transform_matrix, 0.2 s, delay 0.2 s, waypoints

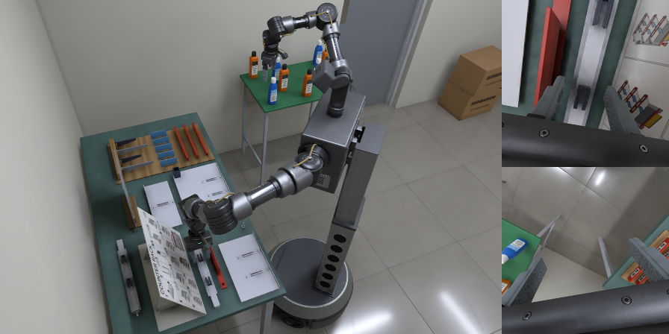R 480 -412 1257, 0 0 -100, 0 100 0, 110. L 402 532 915, -15 15 -98, 70 71 0, 52. Base. Camera -121 1321 2428, 26 -65 -72, -92 -39 3
right matrix: -1.000 0.001 0.001 0.480 0.001 1.000 -0.001 -0.412 -0.001 -0.001 -1.000 1.257; gripper: 0.110
left matrix: -0.698 0.700 -0.150 0.402 0.684 0.714 0.147 0.532 0.210 0.000 -0.978 0.915; gripper: 0.052
base: 0.000 0.000 0.000

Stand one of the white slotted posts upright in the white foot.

right matrix: -1.000 0.001 0.001 0.480 0.001 1.000 -0.001 -0.413 -0.001 -0.001 -1.000 1.256
left matrix: -0.693 0.706 -0.148 0.403 0.690 0.708 0.147 0.531 0.209 0.000 -0.978 0.909
